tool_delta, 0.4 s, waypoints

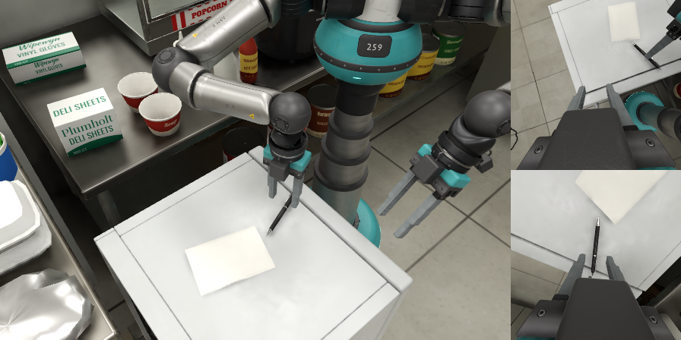R 56 702 551, 0 100 1, -87 0 49, 40. L 233 611 429, -46 86 -21, -39 1 92, 40. Camera 1616, 0 75 67, 100 0 0

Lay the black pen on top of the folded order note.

R501498537500500501496 L500500500500500500500
